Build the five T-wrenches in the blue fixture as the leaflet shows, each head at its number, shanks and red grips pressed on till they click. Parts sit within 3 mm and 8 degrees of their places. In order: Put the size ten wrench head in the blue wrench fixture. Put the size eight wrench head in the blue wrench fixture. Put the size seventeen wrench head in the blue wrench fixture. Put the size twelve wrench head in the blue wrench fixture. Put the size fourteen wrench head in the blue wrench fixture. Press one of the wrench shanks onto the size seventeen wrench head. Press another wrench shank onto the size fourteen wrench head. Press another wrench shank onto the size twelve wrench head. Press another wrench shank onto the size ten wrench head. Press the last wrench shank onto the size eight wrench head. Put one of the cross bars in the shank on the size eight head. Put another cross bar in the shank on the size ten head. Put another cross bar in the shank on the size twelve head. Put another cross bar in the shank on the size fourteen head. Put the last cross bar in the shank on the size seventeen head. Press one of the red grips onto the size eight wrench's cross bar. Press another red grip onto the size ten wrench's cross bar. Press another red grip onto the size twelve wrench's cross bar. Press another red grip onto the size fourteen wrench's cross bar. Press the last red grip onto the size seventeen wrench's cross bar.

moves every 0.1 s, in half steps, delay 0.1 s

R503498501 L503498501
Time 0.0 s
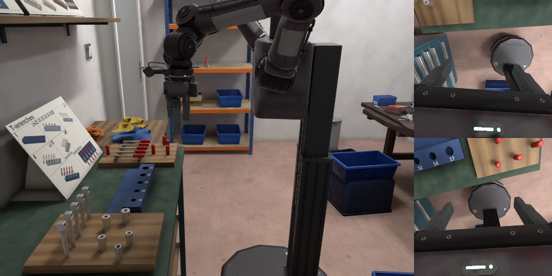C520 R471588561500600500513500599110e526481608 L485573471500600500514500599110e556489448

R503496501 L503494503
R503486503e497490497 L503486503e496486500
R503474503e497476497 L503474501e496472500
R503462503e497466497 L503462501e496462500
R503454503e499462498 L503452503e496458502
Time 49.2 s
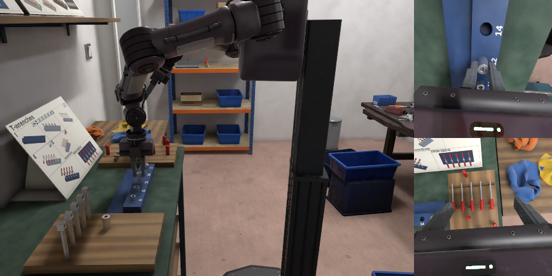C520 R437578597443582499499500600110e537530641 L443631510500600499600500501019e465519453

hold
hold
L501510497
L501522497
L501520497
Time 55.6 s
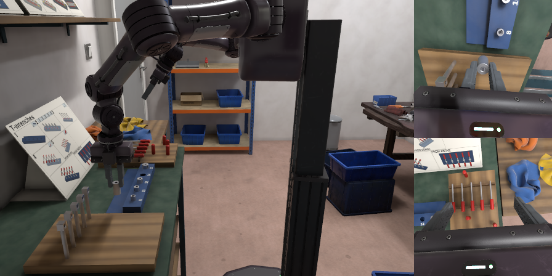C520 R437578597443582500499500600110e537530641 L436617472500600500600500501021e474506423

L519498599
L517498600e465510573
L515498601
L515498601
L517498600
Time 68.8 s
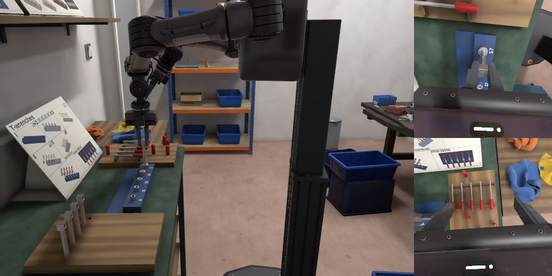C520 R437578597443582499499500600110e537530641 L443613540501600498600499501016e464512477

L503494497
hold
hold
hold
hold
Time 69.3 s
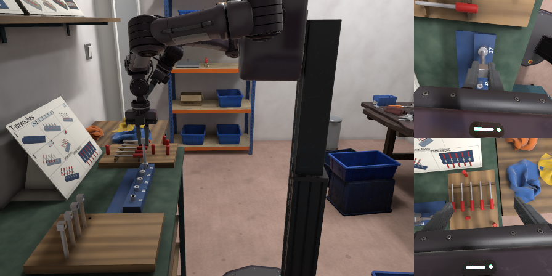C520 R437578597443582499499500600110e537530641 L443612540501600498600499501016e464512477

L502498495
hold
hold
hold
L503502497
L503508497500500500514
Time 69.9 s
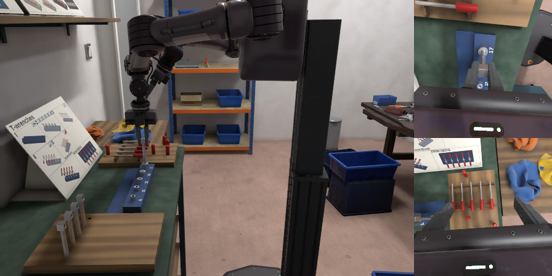C520 R437578597443582499499500600110e537530641 L443613540501600499600499501016e464512477

hold
L501500497
hold
hold
hold
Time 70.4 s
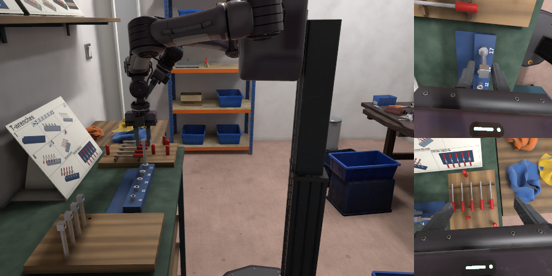C520 R437578597443582499499500600110e537530641 L443614540501600499600499501030e464512477

L503490472
L498484444
L489484419
L480486404
L476490399e500480423
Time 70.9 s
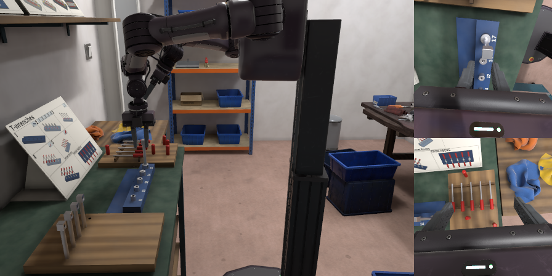C520 R437578597443582499499500600110e537530641 L441611526500600499600500501030e463510461

L474496400e505484429
L472496401e508486435
L469496400
L470496401
L471498399
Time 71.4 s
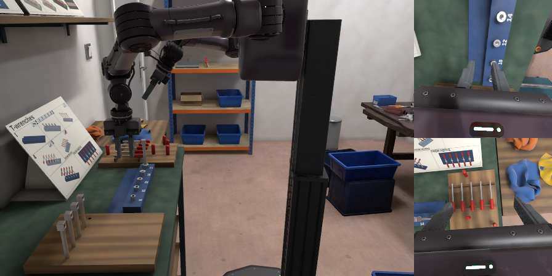C520 R437578597443582499499500600110e537530641 L432610499500600499600500501030e466505441

L471498399501500502500
L471496399
L472496401e518490459
L470496401500500500500e516488468
L470496401
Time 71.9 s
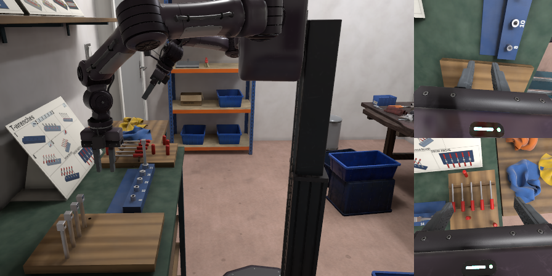C520 R437578596443582500499500600110e537530641 L424609471500600499600500501030e472502426

L471496403
L476498414
L481498430
L489504452
L495508474
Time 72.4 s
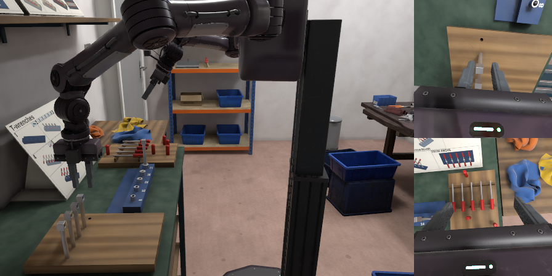C520 R437578596443582500499500600110e537530641 L417609448500600500600500501030e476502420

hold
hold
L503498501
hold
hold
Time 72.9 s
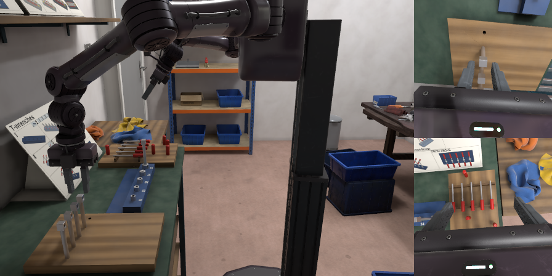C520 R437578596443582500499500600110e537530641 L416610446500600500600500501030e476503421

hold
L503498501
L503498503
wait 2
L503498501
hold
L503510501
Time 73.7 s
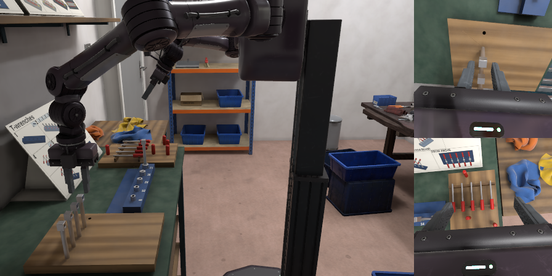C520 R437578596443582500499500600110e537530641 L416610446500600499600500501030e476503421

L502532499
L504542498
L504534500502500499500
L503520501
L502506499
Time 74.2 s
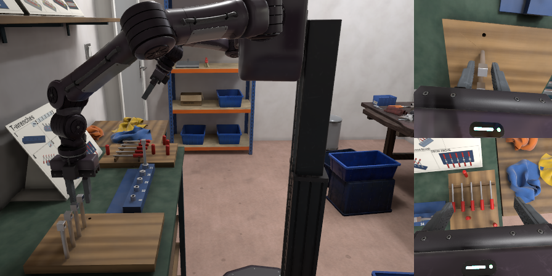C520 R437578596443582500499500600110e537530641 L416619446501600500600499501030e474508423

hold
L504496500501500502470
L503498501
hold
hold
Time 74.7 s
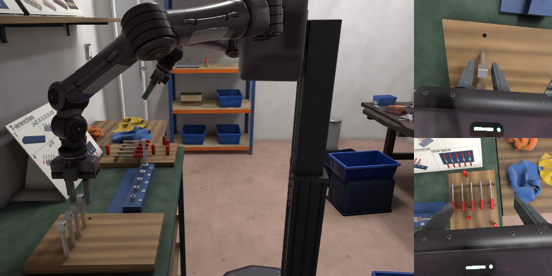C520 R437578596443582500499500600110e537530641 L416619446500600501600500501019e475508423

hold
hold
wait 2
L504470500e494482501
L505444506
L513440534
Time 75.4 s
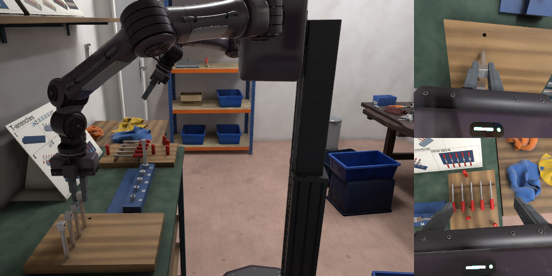C520 R437578596443582500499500600110e537530641 L416613447500600501600500501016e476504421

L526452565
L534470588
L537488600
L538498601e473502541
L537500600
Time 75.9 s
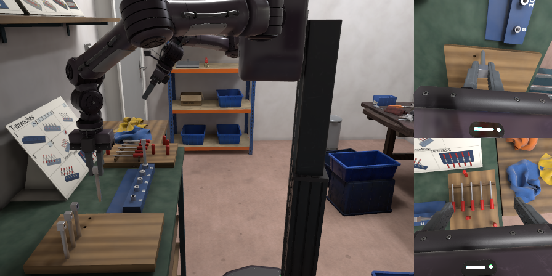C520 R437578597443582500499500600110e537530641 L424607470500600500600500501016e473501425

L537500600
L540498601
L539496599
L537498600e472508572
L537500600
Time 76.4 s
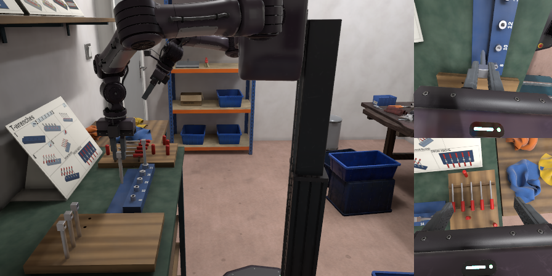C520 R437578597443582500499500600110e537530641 L434607498500600500600500501016e466504440

L536498598500500500500
L535498590
L531498576
L522500554
L515504533
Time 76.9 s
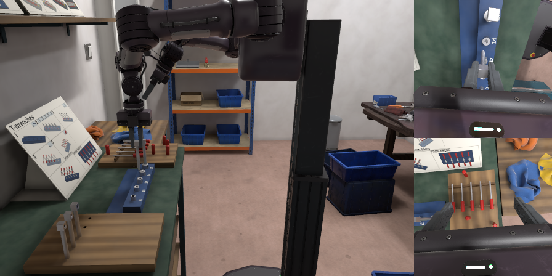C520 R437578597443582499499500600110e537530641 L442607522500600500600500501016e463507457

L508506518
L506508508
hold
L502500499
hold
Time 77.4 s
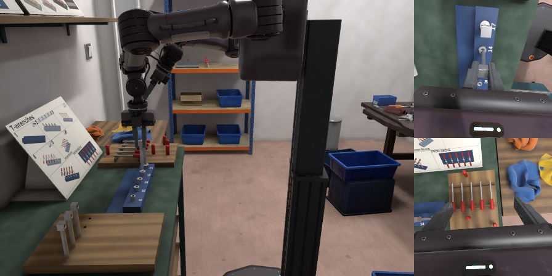C520 R437578597443582499499500600110e537530641 L443609525500600500600500501016e463509460

hold
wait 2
L502498495
hold
hold
L501498497
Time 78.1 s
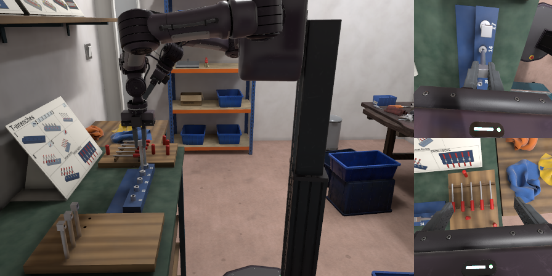C520 R437578597443582499499500600110e537530641 L443609524500600500600500501016e463509460

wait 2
L502504499
L502510499
L501512497
L501514497
L503516497e499504516
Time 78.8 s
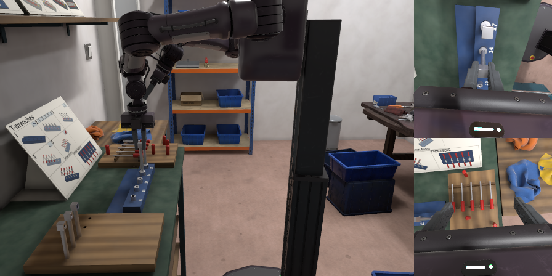C520 R437578597443582499499500600110e537530641 L443612525500600500600500501016e463510461

L503516497
L501514497
L501518497
L503520497
hold
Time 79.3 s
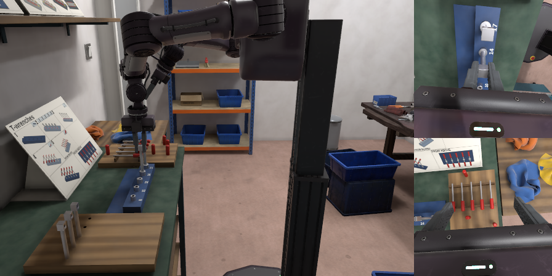C520 R438578597443582500499500600110e537530641 L443614525500600500600500501016e463510462

L502512495
L502504495
L503498497
L503490497
hold
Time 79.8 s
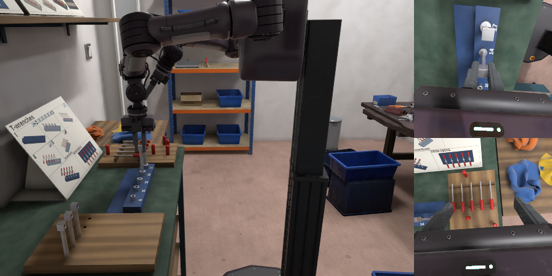C520 R437578597443582499499500600110e537530641 L443613525500600500600500501016e463510461

L503492497
hold
hold
hold
L501504497
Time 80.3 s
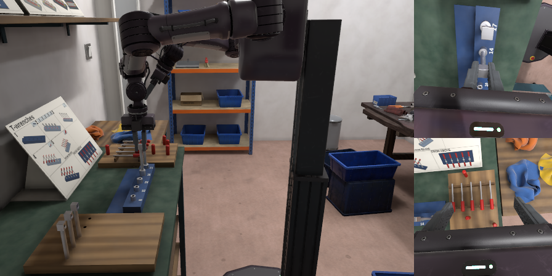C520 R437578597443582500499500600110e537530641 L443612525500600500600500501016e463510461

L501508497498500501514
L501506497
hold
hold
hold
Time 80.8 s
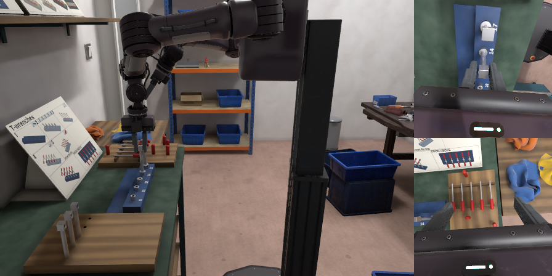C520 R437578597443582499499500600110e537530641 L443614525500600500600500501030e463511462

hold
hold
hold
L504498498
hold
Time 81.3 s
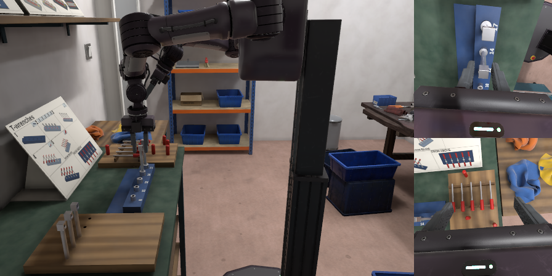C520 R437578597443582499499500600110e537530641 L443614525500600500600500501030e463511462

L504498498
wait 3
L501490469
L498482437
L486482412
L477488396
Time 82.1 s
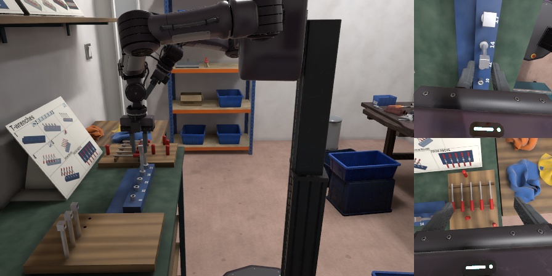C520 R437578597443582499499500600110e537530641 L442611516500600500600500501030e464508451

L472494392e514482430
L469496393e518482434
L465494395e522488437
L465496395e521488446
L467496394
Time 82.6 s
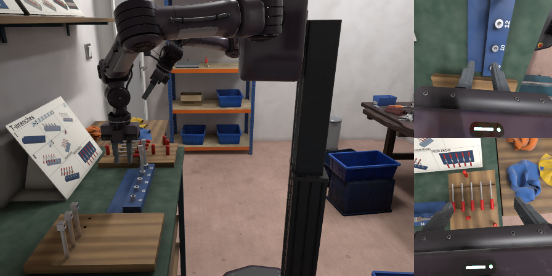C520 R437578597443582499499500600110e537530641 L433610487500600500600500501030e470504431

L469496393
L469496393
L466496392500500500500
L467496394
L468496396e508494483
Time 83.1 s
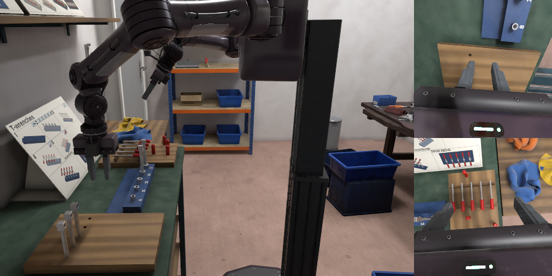C520 R437578596443582500499500600110e537530641 L423609457500600500600500501030e477502419

L471496408e504492494
L476496423
L485502448
L493508470
L499506489
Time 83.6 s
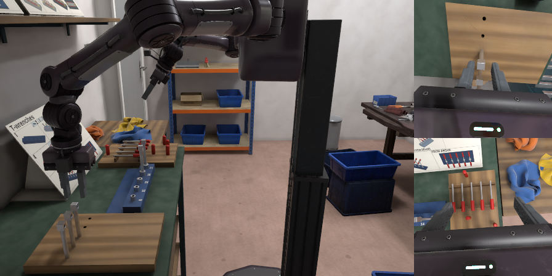C520 R437578596443582500499500600110e537530641 L417610436500600500600500501030e478502417

hold
hold
hold
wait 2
L501498502
hold
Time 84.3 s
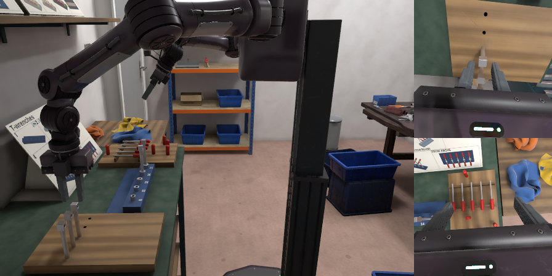C520 R437578596443582500499500600110e537530641 L416610435500600500600500501030e478502417

hold
hold
L503520501
L504542500
L504540500
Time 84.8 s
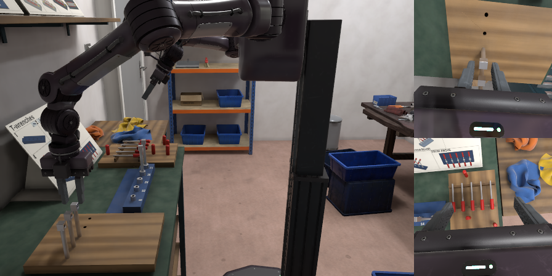C520 R437578596443582500499500600110e537530641 L416615436500600500600500501030e477504419

L503526501
L503512501
hold
hold
L503498501500500500470
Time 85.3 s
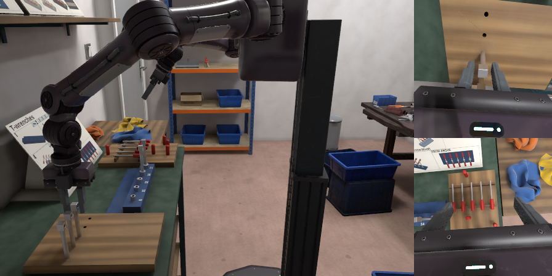C520 R437578596443582500499500600110e537530641 L416619436500600500600500501030e477507420

hold
hold
hold
hold
hold
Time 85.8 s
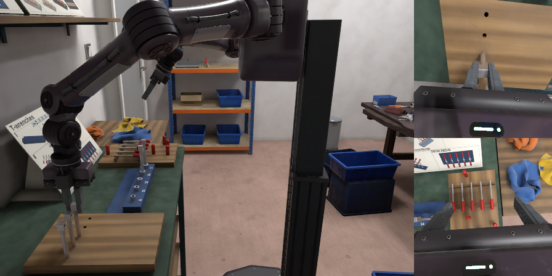C520 R437578596443582500499500600110e537530641 L416619436500600500600500501016e477507420

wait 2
L504472500
L505446506
L514440531500498500500
L528448560
L533468582e491484509
